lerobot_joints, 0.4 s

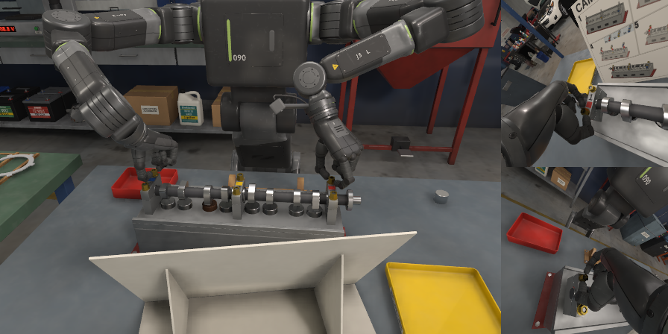R joints 96 34 -110 79 130 -92 -122, 419 -185 160, 0 -1 -100, -95 32 0, 10, tips 18 29 106, 18 63 108, 7 45 63, -10 42 56, -22 42 51. L joints 106 40 -122 125 58 -89 131, 415 207 160, -1 0 -100, -75 -66 0, 10, tips 18 -28 107, 20 -63 108, 7 -45 63, -10 -43 56, -22 -42 51. Torso joints 342. Base. Camera 1078 128 582, -86 -13 -50, -13 99 -2
{"right_j1.pos": 95.6, "right_j2.pos": 33.7, "right_j3.pos": -110.4, "right_j4.pos": 79.2, "right_j5.pos": 129.6, "right_j6.pos": -92.3, "right_j7.pos": -121.5, "right_grip.pos": 10, "right_thumb_x.pos": 18.1, "right_thumb_y.pos": 29.4, "right_thumb_z.pos": 106.3, "right_index_x.pos": 18.4, "right_index_y.pos": 63.0, "right_index_z.pos": 108.2, "right_middle_x.pos": 6.6, "right_middle_y.pos": 45.1, "right_middle_z.pos": 63.0, "right_ring_x.pos": -10.1, "right_ring_y.pos": 42.4, "right_ring_z.pos": 56.0, "right_little_x.pos": -21.9, "right_little_y.pos": 41.7, "right_little_z.pos": 50.7, "left_j1.pos": 106.0, "left_j2.pos": 39.6, "left_j3.pos": -121.6, "left_j4.pos": 124.8, "left_j5.pos": 57.7, "left_j6.pos": -88.7, "left_j7.pos": 130.6, "left_grip.pos": 11, "left_thumb_x.pos": 17.6, "left_thumb_y.pos": -28.2, "left_thumb_z.pos": 106.6, "left_index_x.pos": 19.6, "left_index_y.pos": -62.5, "left_index_z.pos": 107.8, "left_middle_x.pos": 6.5, "left_middle_y.pos": -44.8, "left_middle_z.pos": 63.1, "left_ring_x.pos": -9.8, "left_ring_y.pos": -42.8, "left_ring_z.pos": 55.8, "left_little_x.pos": -21.6, "left_little_y.pos": -41.7, "left_little_z.pos": 50.5, "t1.pos": 341.7, "forward.pos": 0.0, "left.pos": 0.0, "turn_left.pos": 0.0}

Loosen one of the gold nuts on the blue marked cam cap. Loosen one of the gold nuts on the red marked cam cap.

{"right_j1.pos": 98.1, "right_j2.pos": 49.5, "right_j3.pos": -112.5, "right_j4.pos": 93.4, "right_j5.pos": 132.4, "right_j6.pos": -62.2, "right_j7.pos": -81.6, "right_grip.pos": 10, "right_thumb_x.pos": 18.1, "right_thumb_y.pos": 30.1, "right_thumb_z.pos": 106.4, "right_index_x.pos": 17.4, "right_index_y.pos": 64.3, "right_index_z.pos": 108.2, "right_middle_x.pos": 6.6, "right_middle_y.pos": 43.4, "right_middle_z.pos": 72.8, "right_ring_x.pos": -10.1, "right_ring_y.pos": 40.7, "right_ring_z.pos": 61.7, "right_little_x.pos": -21.4, "right_little_y.pos": 39.6, "right_little_z.pos": 55.3, "left_j1.pos": 110.4, "left_j2.pos": 57.7, "left_j3.pos": -127.5, "left_j4.pos": 128.3, "left_j5.pos": 46.3, "left_j6.pos": -52.7, "left_j7.pos": 77.4, "left_grip.pos": 10, "left_thumb_x.pos": 17.6, "left_thumb_y.pos": -29.8, "left_thumb_z.pos": 106.1, "left_index_x.pos": 19.1, "left_index_y.pos": -63.6, "left_index_z.pos": 107.8, "left_middle_x.pos": 6.5, "left_middle_y.pos": -44.3, "left_middle_z.pos": 71.0, "left_ring_x.pos": -9.8, "left_ring_y.pos": -41.6, "left_ring_z.pos": 61.5, "left_little_x.pos": -21.3, "left_little_y.pos": -39.5, "left_little_z.pos": 56.3, "t1.pos": 341.6, "forward.pos": 0.0, "left.pos": -0.1, "turn_left.pos": 0.0}
